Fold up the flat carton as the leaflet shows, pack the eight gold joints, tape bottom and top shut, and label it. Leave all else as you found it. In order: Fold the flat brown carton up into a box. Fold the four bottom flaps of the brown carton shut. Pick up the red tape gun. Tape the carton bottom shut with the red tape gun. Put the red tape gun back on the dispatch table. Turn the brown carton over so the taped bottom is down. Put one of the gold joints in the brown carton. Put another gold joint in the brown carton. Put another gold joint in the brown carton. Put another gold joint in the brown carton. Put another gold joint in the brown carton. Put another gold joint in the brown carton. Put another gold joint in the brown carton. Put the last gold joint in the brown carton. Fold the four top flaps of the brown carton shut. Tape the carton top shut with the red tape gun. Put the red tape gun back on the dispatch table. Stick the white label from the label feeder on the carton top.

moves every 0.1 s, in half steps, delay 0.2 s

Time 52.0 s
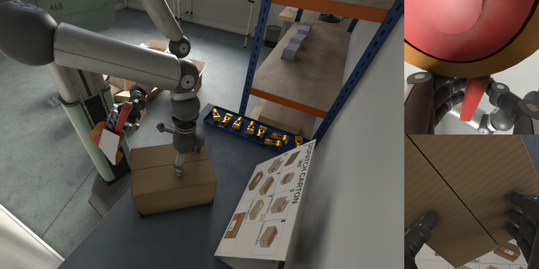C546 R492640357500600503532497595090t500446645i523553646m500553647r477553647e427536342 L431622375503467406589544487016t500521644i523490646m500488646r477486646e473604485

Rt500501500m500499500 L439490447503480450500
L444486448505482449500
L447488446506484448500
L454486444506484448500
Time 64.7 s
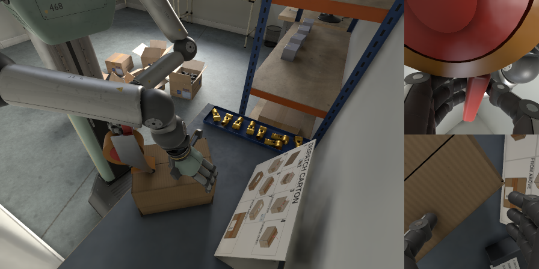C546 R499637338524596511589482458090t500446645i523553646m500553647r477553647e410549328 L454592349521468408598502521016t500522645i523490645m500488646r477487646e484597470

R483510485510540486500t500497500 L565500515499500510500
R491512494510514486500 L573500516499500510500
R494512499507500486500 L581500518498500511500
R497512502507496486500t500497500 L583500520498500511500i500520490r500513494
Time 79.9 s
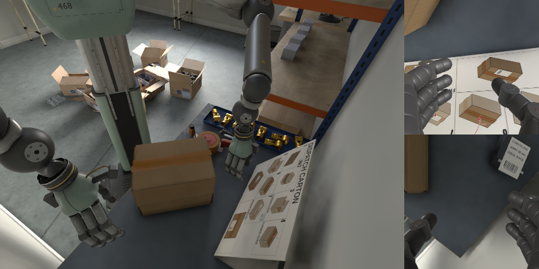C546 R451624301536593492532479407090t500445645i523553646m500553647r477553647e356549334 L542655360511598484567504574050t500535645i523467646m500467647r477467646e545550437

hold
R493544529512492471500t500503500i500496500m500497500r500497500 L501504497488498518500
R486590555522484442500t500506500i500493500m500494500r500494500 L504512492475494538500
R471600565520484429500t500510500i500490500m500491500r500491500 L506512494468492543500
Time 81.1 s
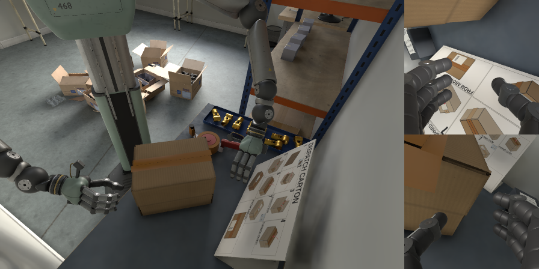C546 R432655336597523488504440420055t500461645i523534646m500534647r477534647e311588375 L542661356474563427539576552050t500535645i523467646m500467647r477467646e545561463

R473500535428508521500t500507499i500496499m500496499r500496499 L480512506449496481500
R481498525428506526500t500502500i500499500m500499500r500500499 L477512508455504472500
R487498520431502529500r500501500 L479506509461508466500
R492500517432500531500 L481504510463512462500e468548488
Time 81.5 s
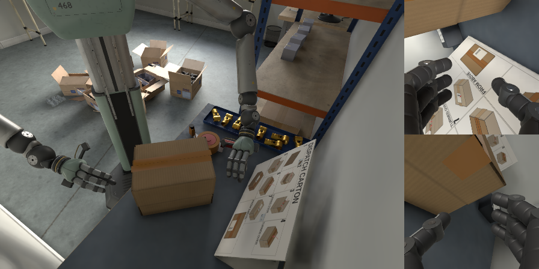C546 R425656344592524468511407464048t500466645i523531646m500532646r477531646e304587382 L538663357480536409549584523050t500535645i523467646m500467647r477467646e537574467

R497502514430500532500i500501500 L479504512466516460500
R501504512431498534500e513512501 L482500509469518461500
R506504508431496534500 L485500510472520461500
R509506503431494534500 L485498510473524460500
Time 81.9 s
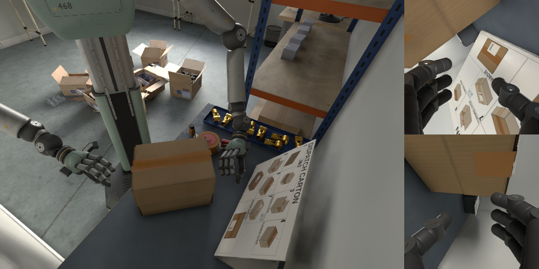C546 R424656346586526456535407514049t500466645i523533646m500533647r477533647e304589384 L534663359477518404573568496050t500535645i523467646m500467647r477467646e531584464

R512508499434494534500 L487498509476526461500
R518510498432494535500 L488498511476526461500
R521514496432492535500 L488496511479528461500
R526520492433490537500 L486492512489532462500
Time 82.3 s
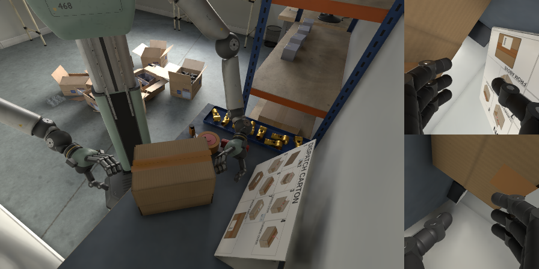C546 R427658346582523448552433553049t500466645i523533646m500533647r477533647e310594385 L531663361465511407586544473050t500535645i523467646m500467647r477467646e525590459

R529520490438490536500 L488490511500534464500
R523514495461494524500 L495494511504522478500
R508504497485498510500
L495498503502502499500
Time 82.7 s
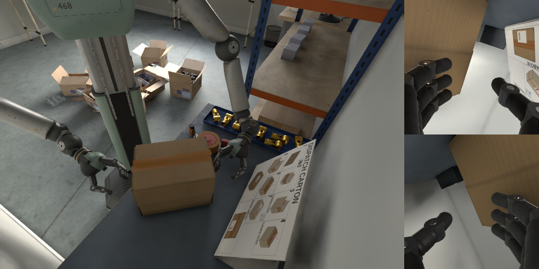C546 R433662344581519444559481579049t500466645i523533646m500533647r477533647e319599384 L529662363448518417585518450050t500535645i523467646m500467647r477467646e530585455

hold
hold
hold
hold
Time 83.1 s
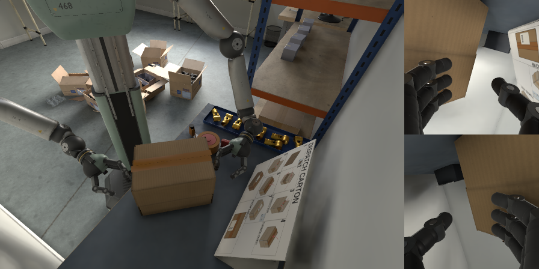C546 R433662344581519444559483579049t500466645i523533646m500533647r477533647e319599384 L529662363447519418585518450050t500535645i523467646m500467647r477467646e530584455

hold
R497500499 L501496502
hold
hold
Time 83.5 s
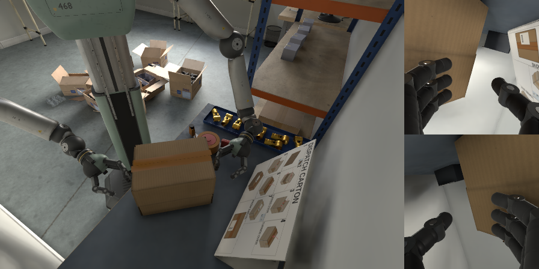C546 R433662344581519444559482579049t500466645i523533646m500533647r477533647e319599384 L529662363447519417585518450050t500535645i523467646m500467647r477467646e530584455

hold
R515498504e516504494 L480498499
R530498509e527508494 L465498494
R528498506e523510499 L468498495
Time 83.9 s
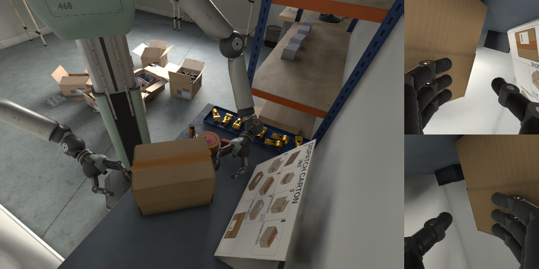C546 R434662344581519444559482579049t500466645i523533646m500533647r477533647e320599383 L527662363447519418585518450050t500535645i523467646m500467647r477467646e531583455

R519498504 L477498498
R508498504 L488498501
R502498503m500501500
hold
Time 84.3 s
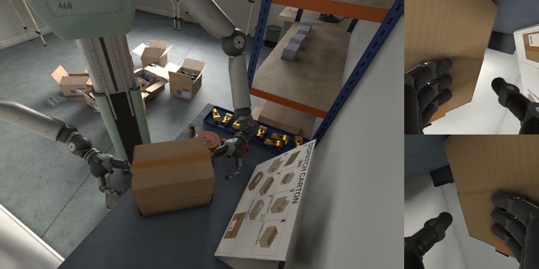C546 R439662345581519444559482579048t500466645i523532646m500531646r477531646e323600384 L523662362447519417585518450049t500535645i523468646m500468647r477468646e532582455

Rm500502500 Lm500498500
R501496502i500502501m500503500 L493496500i500498501
R502488503r500503501 L492488498r500498501
R502478503503500501500 L492478498503500501500
R502468503521500503500i500503501r500504501 L493466500519500504500i500497501m500497501
R502460503540498507500m500504501 L492460503539498508500m500497500
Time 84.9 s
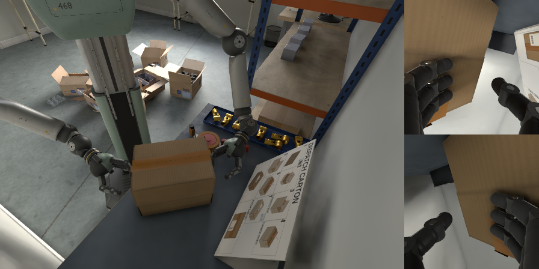C546 R439661345580520444559482579048t500466645i523531646m500531646r477531646e322600383 L523660362447520418585518450049t500535645i523469647m500468646r477468647e534579455

R502464503549498508500r500505501 L490464507550498510500i500496500r500497500e558388497
R501472504552498509500i500504500m500504501 L488472511553498511500m500496500
R501480504553496511500r500506500 L488482511553498511500i500495500
R501486504553496511500i500504500m500505501 L488488511553498511500
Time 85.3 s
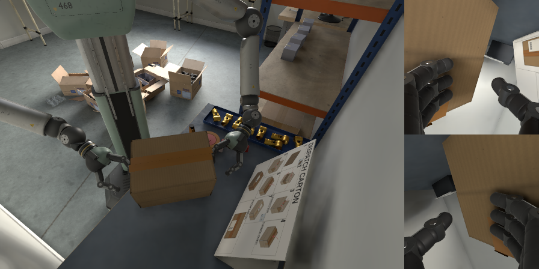C546 R439655345579539453560464571048t500466645i523532647m500532646r477531647e314590375 L523654363446539425584536459049t500535645i523469647m500468646r477468647e546557456

R502492506553496511500e498458451 L486494512553498511500r500497501
R500498507553496511500i500504501r500506501e508462451 L487500513553498511500i500495501m500496501
R499506506551496512500 L487506513553498511500
R499512506551496512500m500505501 L486512512551498512500
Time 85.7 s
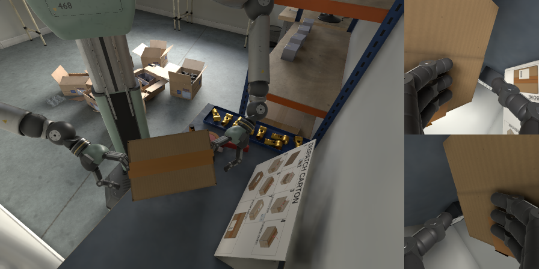C546 R438654346576560474562444555048t500466645i523532646m500532647r477532646e312581366 L522653366443560443580555478050t500535645i523468646m500468646r477468647e549546454

R499518506552496513500i500504500 L486518512552498513500r500496500
R501524504552496513500m500505500 L486526512552498513500
R502530506552496513500 L488532511551498512500i500495500
R502534506552498513500 L490536507551498512500
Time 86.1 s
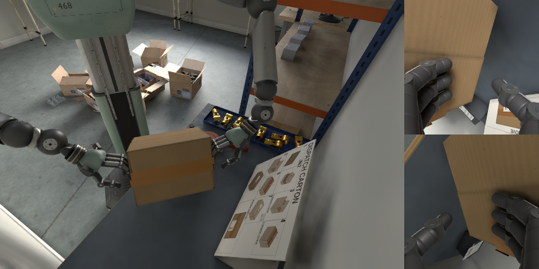C546 R437658348570571501567433533050t500466645i523533647m500533647r477533647e318579359 L521658370438571467574567504050t500535645i523467647m500467647r477467647e547546442

R500540507550498515500 L490540507554500512500m500496500
R499542506547498512500 L489544505548500511500
R501538504530500509500m500503500 L488540501530500506500
R502530503509500503500i500502500r500503500 L490530499i500497500
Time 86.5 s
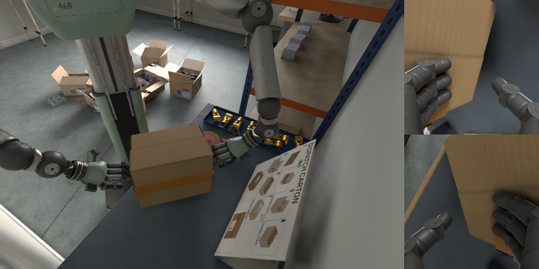C546 R437667349563572530574433508051t500466645i523534646m500534647r477534647e332581354 L520667372431572494567568530051t500535645i523466647m500466647r477467647e537555422

R503514508m500502500 L489514502
R503502508i500501501 Li500498501m500498501
Rm500502501 L493498500
Rr500503500
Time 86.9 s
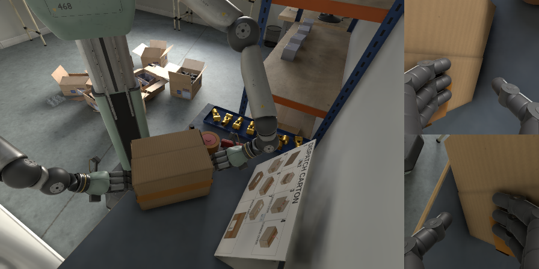C546 R436673349561571536575434502050t500466645i523534646m500534646r477534647e335582354 L520672373429571500566566536051t500535645i523466646m500466647r477467646e532560418

Lr500498501
Li500498500
hold
hold
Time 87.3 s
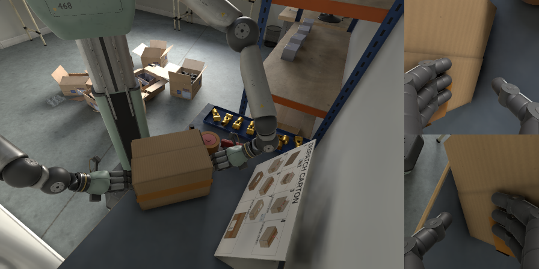C546 R437673349561571536575434502050t500466645i523533647m500533647r477533646e336582354 L520673372429571500566566536051t500535645i523466647m500467647r477467647e532561418

R479494497r500503501 L516496506m500497500
R459494489496500498500 L537496512496500501500r500497500
R466498489473500492500i500500499m500500499r500499500 L528498510471500493500i500501500m500500499r500500499
R491500497447500485500i500499499m500498499e436498526 L506500501447500485500m500502500r500502500
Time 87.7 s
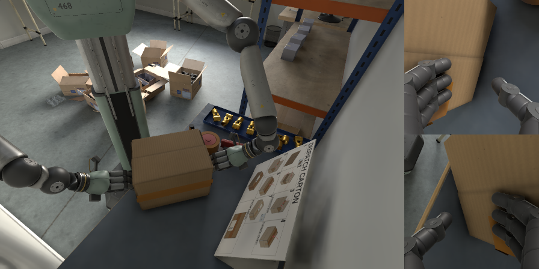C546 R434672349561571536575434503051t500466645i523534647m500535647r477536647e332581354 L523672373429571500566566536052t500535645i523465647m500465647r477465647e532561418

R499498503436500483500r500497499 L499496498434500484500m500502500r500502500
R503496501433500482500i500499500r500498500 L498494497432498485500
R501496497432500480500 L499494496433498482500
R499498496432500480500 L500496493430498482500
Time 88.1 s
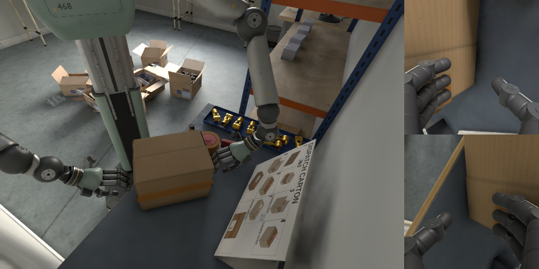C546 R432672346570572504567433533050t500466645i523534646m500534646r477534646e318582361 L525673373438571468574567505051t500535645i523466647m500466647r477467647e543558440

R499498496433502482500 L499496491431498483500
R499496496432502480500 L498496494431498483500
R498496497432502480500 L501494497431500483500
R499496498432502480500e524546547 L499494498431500483500
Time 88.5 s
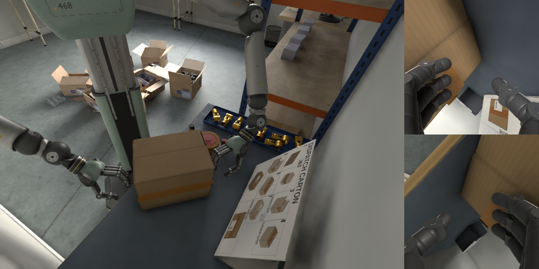C546 R433671345578558475559446560050t500466645i523533647m500534646r477533647e313588372 L526672370446558439582553478051t500535645i523466647m500467647r477467647e543564455

R497494499432500480500 L499494498432498485500
R499494498436500483500 L497494499438498486500
R511496505459502489500 L482498502459498489500
R525496509485502496500 L467500500
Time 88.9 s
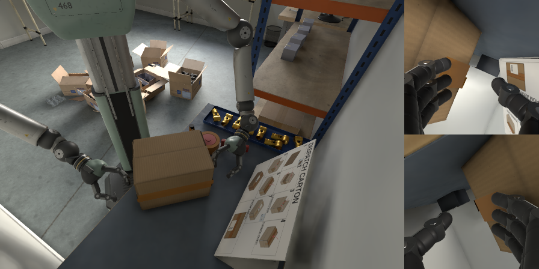C546 R432670343584528453553474581050t500466645i523533647m500534646r477533647e320598382 L527670369452528417587526458051t500535645i523466647m500467647r477467647e531584459

R529498507 L468498495
R522500507 L475500495
R511498505
L490498499
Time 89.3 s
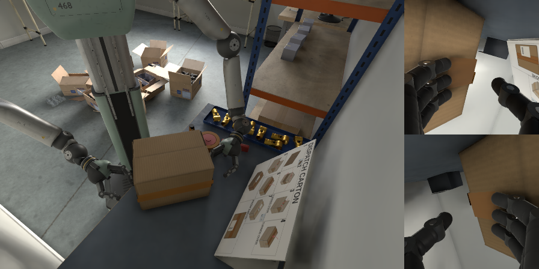C546 R438670345584519450553483583050t500466645i523533646m500534646r477533647e325602385 L522669368453519414588518456051t500535645i523466647m500467647r477468647e528586460

Rm500501501
Ri500503501 Lr500497500
Ri500504501m500502501 L493498500m500498500r500496500
R501490502 L493490500i500499500
R504480502503500501500i500505501 L493480497m500497500r500495500
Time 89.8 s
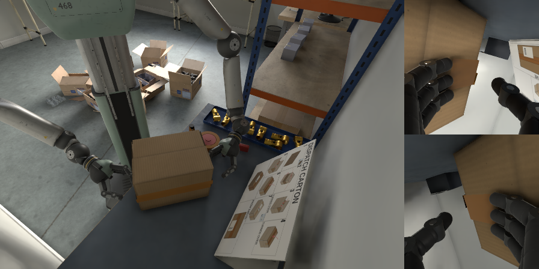C546 R438669345584519450553483583048t500466645i523531646m500531646r477532647e325602385 L521669368453519414588518456049t500535645i523468647m500469646r477469646e528586460

R504472502519500504500m500503501 L493472497518500505500
R502468503539500508500 L491470501538500511500m500497500r500494500e571402499
R502470503550498510500i500506500r500502500 L490472507549500513500e565394497
R501478504552496513500m500504500 L489480512552500513500i500498500m500497501r500494501e549410501
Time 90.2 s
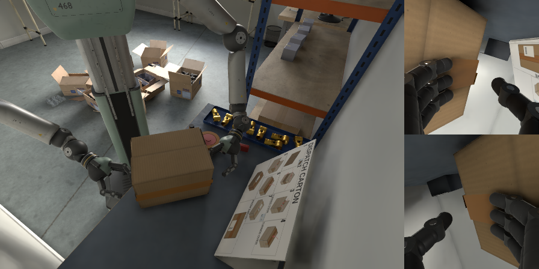C546 R438664345583532455554470578048t500466645i523531646m500531647r477532647e319597380 L521664368452532418587530461050t500535645i523468647m500468646r477469646e538574461

R502484506552496513500i500507501m500505500 L489488512552498513500m500497501e534430497
R500488507552498513500i500507501 L487492513552498513500r500494501
R500494507550498515500 L486496512550498515500m500497501r500494501
R501498504550496515500i500507501m500505501e511466452 L486500512550498515500i500499500
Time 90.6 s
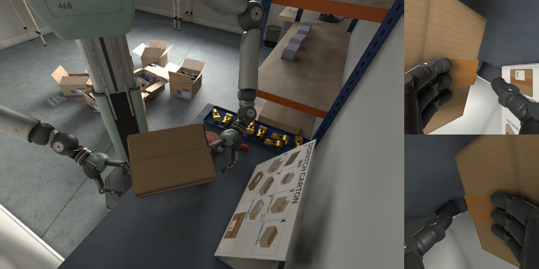C546 R438663346580552470557451566048t500466645i523531646m500532646r477533646e313587371 L520662370450552431584549476050t500535645i523467646m500468646r477468646e546558461

R501504504552496513500i500508501 L486506514552498513500m500496500r500493501
R501508504553496515500 L484510513553498515500i500500501
R499514506552496516500i500508501 L486516512552500516500i500501500
R499518506550498517500i500508501 L486520512550500515500
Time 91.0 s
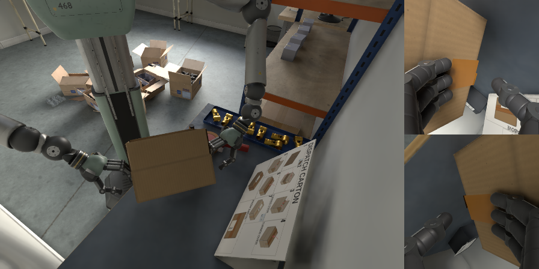C546 R437665347574568496561436547049t500466645i523532646m500532647r477533647e317582362 L519664374444568453577563499050t500535645i523467647m500467646r477468646e548553456

R499520506550498517500i500508501 L486524512550500515500m500496501
R500524507552498516500 L488526511552500516500r500492501
R502530506550500517500 L488530508552500516500i500499500
R502532506548500518500m500504500 L490534507549500516500
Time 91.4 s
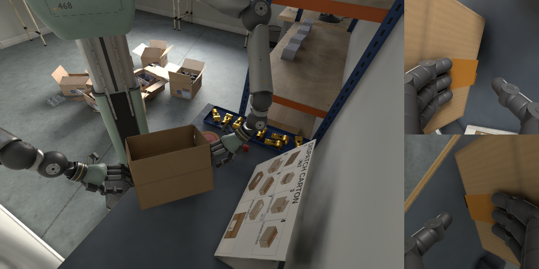C546 R436671348563572527570431520050t500466645i523533647m500533647r477533647e328581356 L518671377434573482567568528051t500535645i523468646m500466647r477467646e544556441

R501530504532500512500 L491530501531500511500
R502528503 L490528499
R502518506 L489518502m500498500r500493501
Rm500503500
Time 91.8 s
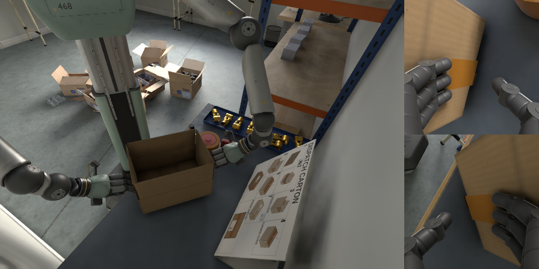C546 R436678349558570541575434508051t500466645i523533647m500534647r477533647e341583353 L517678378429570494563566541051t500535645i523467646m500466647r477467646e535564425

hold
Rm500502500
hold
hold
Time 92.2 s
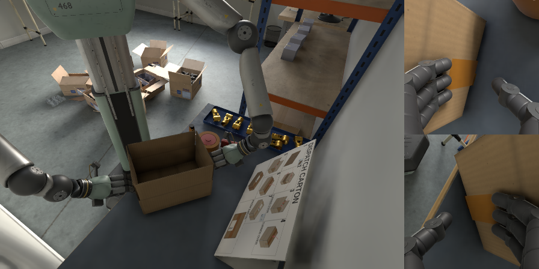C546 R436679349558571540575434508051t500466645i523533647m500534647r477533647e342584354 L517678378429571494563566541051t500535645i523467646m500466647r477467647e534565425

R478496496 L514496507m500498500r500492501
R459494489 L534494516
R463496491i500501500m500499500 L529494514m500501500r500499500
Ri500495499m500498500 L508496504m500502500r500505499
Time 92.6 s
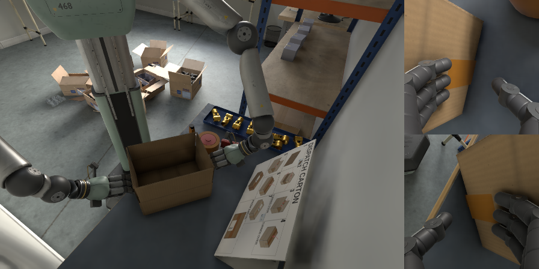C546 R431678347558571540575434508052t500466645i523539647m500535647r477533647e339583353 L522678380429570495563566541053t500535645i523467646m500465647r477460647e533566424

R496500501i500494499 Lr500506499
hold
Rm500499500
hold
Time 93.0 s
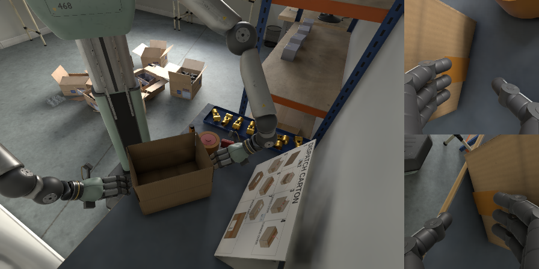C546 R430678347558571540575434508050t500466645i523534646m500534647r477533647e338582353 L523678380429570495563566541051t500535645i523467646m500466647r477466647e533566424

Lr500501500
R497498502 L498496504
hold
L497498502
hold
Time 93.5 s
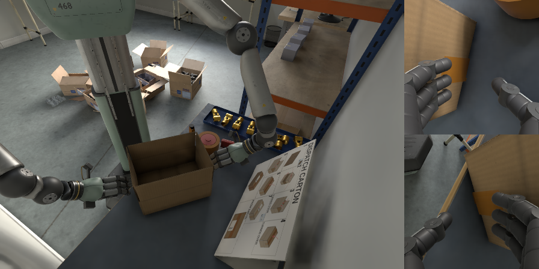C546 R430678347558571540575434508050t500466645i523534646m500534647r477533647e338582353 L523678380429570495563566541051t500535645i523467646m500467647r477467647e533566424

hold
R499498503 L498498504
R501498504500498500500 L498498508 B501500498
R504498507 L500498514500498500500 B502501495
R507498507500496500500 L502498518502496499500 B502502492
R508498509500496500500 L504498524502496499500 B503502489
